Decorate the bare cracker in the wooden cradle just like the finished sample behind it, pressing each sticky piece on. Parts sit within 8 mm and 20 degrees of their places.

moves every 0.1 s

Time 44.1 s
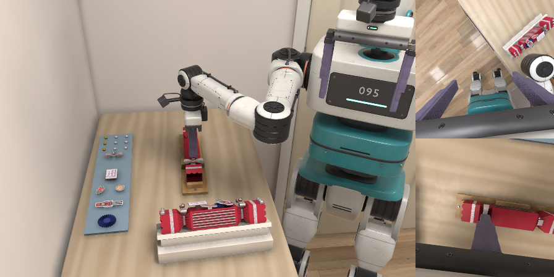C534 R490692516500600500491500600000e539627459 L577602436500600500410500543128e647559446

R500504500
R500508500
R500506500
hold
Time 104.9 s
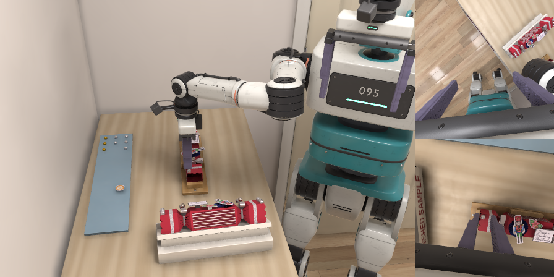C534 R485690504500600500492500600026e545611458 L577602436500600500410500543128e647559446

R475487522500499500500
R463501533
R457509538
R456510539e445505527
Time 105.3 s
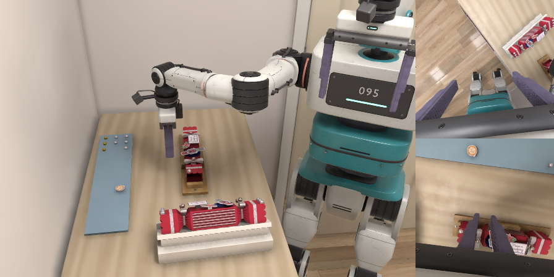C534 R470691518500600500491500600026e526610465 L577602436500600500410500543128e648559446

R456509540500499500500e449503531
R456509539
R456510539
R457509538
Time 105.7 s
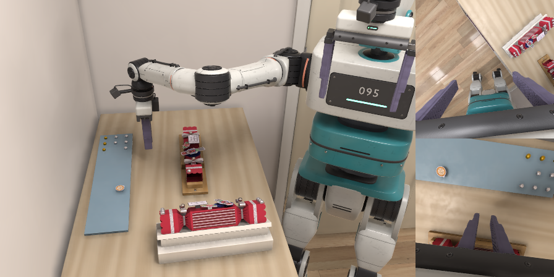C534 R451694536501600499490501599026e504613481 L577602436500600500410500543128e648559446

R461508534501499502500
R465508530
R470510525
R474511522
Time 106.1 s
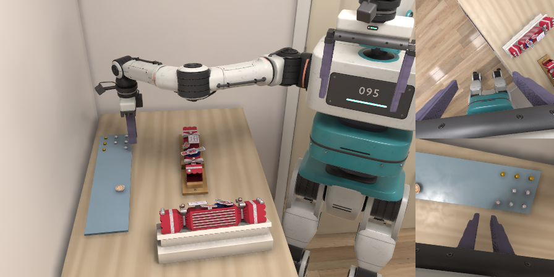C534 R437698548501600500489500599026e492618497 L577602436500600500410500543128e648559446

R479511517500499501500
R483510513e490506521
R488508509e492502517
R492506507
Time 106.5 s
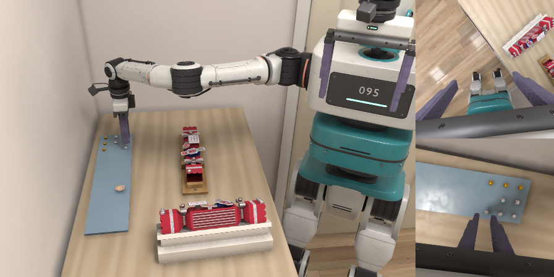C534 R430702554501600500488500599026e488621506 L577602436500600500410500543128e648559446

R496503503
hold
hold
R500500500
R500501500
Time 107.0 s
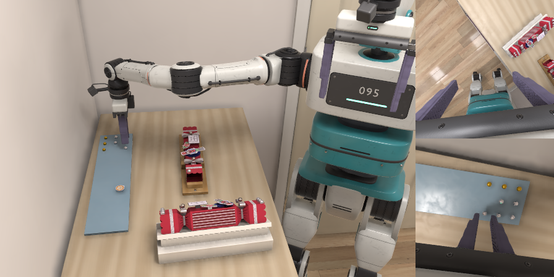C534 R430703554500600500488500599026e487622507 L577602436500600500410500543128e647559446

R500506500
R500511499
R500515499
R500517500
